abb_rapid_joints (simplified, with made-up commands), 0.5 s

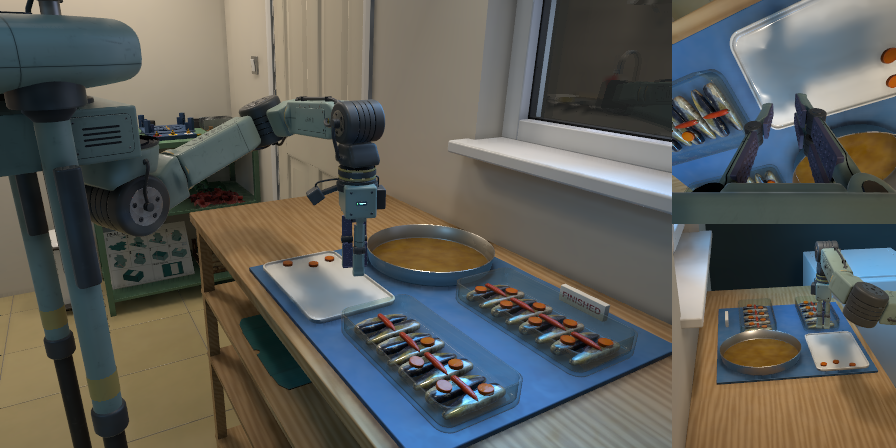R joints -15 105 76 118 -109 -95 -71, 506 -297 86, 1 -1 -100, 56 83 -1, 27. Torso joints 618. Base. Camera -75 -880 451, 63 70 -34, 74 -67 0
MoveAbsJ [-15.4,105.0,75.7,118.2,-109.5,-94.6,-71.2], v10, fine, tool0;
g_MoveTo 27.2;
Set_torso [618.0];
Set_base [0.0,0.0,0.0];

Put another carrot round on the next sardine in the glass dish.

MoveAbsJ [-35.4,100.8,70.3,128.0,-110.7,-98.5,-61.7], v300, fine, tool0;
Set_base [-0.2,0.1,0.0];
